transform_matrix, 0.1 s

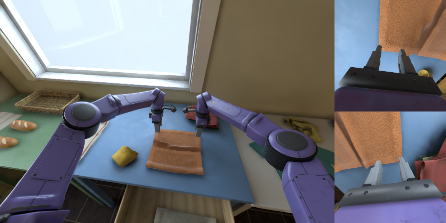R 622 -94 888, -7 0 -100, 100 1 -7, 44. L 619 140 888, -7 -1 -100, -100 -1 7, 44. Base. Head 9 41. Camera 134 13 1453, 74 11 -66, 15 -99 0
right matrix: -0.009 0.998 -0.068 0.622 1.000 0.009 0.002 -0.094 0.002 -0.068 -0.998 0.888; gripper: 0.044
left matrix: 0.014 -0.997 -0.070 0.619 -1.000 -0.014 -0.005 0.140 0.004 0.070 -0.998 0.888; gripper: 0.044
base: 0.000 0.000 0.000
head: 0.151 0.721

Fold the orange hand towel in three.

right matrix: -0.008 0.998 -0.055 0.626 1.000 0.008 -0.001 -0.094 0.000 -0.055 -0.998 0.885
left matrix: 0.014 -0.999 -0.050 0.623 -1.000 -0.014 -0.001 0.139 0.000 0.050 -0.999 0.886
